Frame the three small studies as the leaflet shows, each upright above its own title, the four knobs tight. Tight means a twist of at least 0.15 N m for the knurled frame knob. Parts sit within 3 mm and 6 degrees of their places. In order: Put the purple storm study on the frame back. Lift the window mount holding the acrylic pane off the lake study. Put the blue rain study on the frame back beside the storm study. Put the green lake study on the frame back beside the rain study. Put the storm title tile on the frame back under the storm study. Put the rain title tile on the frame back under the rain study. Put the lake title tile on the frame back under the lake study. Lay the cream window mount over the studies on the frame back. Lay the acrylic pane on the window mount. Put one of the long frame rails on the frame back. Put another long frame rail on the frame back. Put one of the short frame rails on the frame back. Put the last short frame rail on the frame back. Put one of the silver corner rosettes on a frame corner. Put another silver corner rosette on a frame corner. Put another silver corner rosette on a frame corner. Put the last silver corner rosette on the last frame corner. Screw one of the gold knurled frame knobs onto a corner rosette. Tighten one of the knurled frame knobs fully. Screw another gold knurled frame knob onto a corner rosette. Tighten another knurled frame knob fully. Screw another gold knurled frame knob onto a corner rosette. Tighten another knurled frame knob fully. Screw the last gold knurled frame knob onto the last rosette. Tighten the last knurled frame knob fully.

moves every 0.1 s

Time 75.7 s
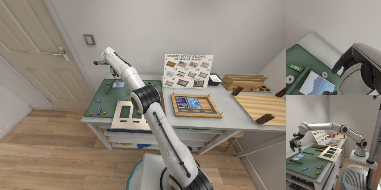C544 R438628440500600499499501600034t521528677i521605678m509561606r486558594l470556584e500574321

R497506501501501500500
hold
hold
hold
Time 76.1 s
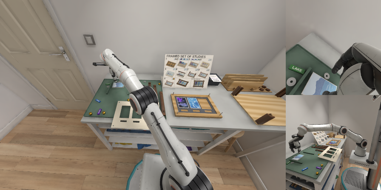C544 R437630441500600500500500600034t521528677i521605678m509561606r486558594l470556584e499575322

R501499499
hold
hold
R502499499
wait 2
R501498499
hold
R501501499t500498500i500502500
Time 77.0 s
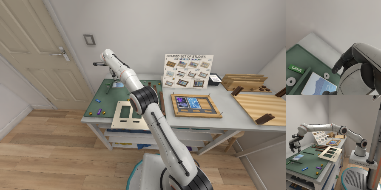C544 R437630441500600500500500600034t521528677i521605678m509561606r486558594l470556584e499575322

R502506498
R502513496500499500500
R503520495500498500500
R503523496500498500500
